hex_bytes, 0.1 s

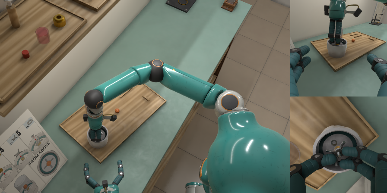R -95 1253 673, 1 100 -6, 8 -6 -99, 6, tips 0 -12 129, 12 14 131, -12 8 128. L -55 1204 507, -18 17 97, 98 -1 18, 108, tips 0 63 145, 12 -62 147, -12 -62 147. Base. Camera 1321, 7 82 57, 100 -9 0

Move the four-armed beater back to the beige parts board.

8018027DB800800800FFF800800800800800800800800800800800800800800800250800800800800800800800800800800800800
